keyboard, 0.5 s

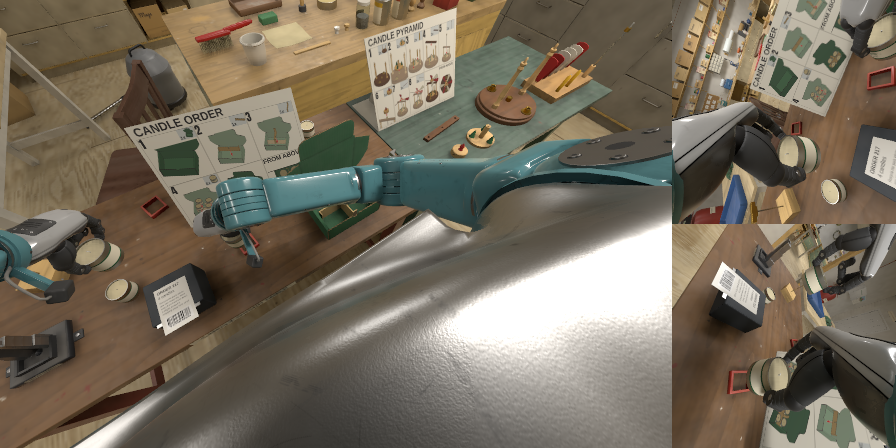R -241 477 229, -1 95 33, -100 0 -2, 32, tips 15 15 124, 15 78 125, 7 45 63. L -451 397 150, -32 95 -3, 8 0 -100, 32, tips 15 -14 125, 16 -77 125, 6 -45 63. Base. Camera 649, 0 89 46, 100 0 0

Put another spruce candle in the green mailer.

R> x15 L> x15 thumb 1 0 -1 index 0 1 0 B -16 -147 -0.1
